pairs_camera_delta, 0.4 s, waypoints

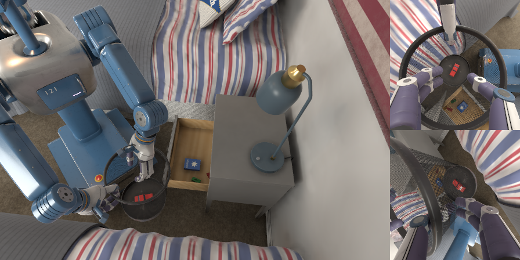R -267 225 778, 28 22 93, -59 81 -1, 0, tips 0 -9 144, 12 8 145, -12 8 145. L -196 130 776, -33 72 61, -63 -65 43, 46, tips 0 32 145, 12 -31 147, -12 -31 146. Camera 1256, 2 -56 -83

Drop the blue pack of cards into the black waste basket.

R: position x=+0 y=-1 z=-1 rotation rx=+0.6 ry=+0.5 rz=-0.3 grip=-1 thumb thumb_x=+0 thumb_y=+21 thumb_z=-13 index index_x=+0 index_y=-11 index_z=-4 middle middle_x=+0 middle_y=-14 middle_z=-6 | L: position x=+58 y=-65 z=-1 rotation rx=+2.6 ry=-2.3 rz=-5.7 grip=+63 thumb thumb_x=+0 thumb_y=+33 thumb_z=+0 index index_x=+0 index_y=-33 index_z=+0 middle middle_x=+0 middle_y=-35 middle_z=+0
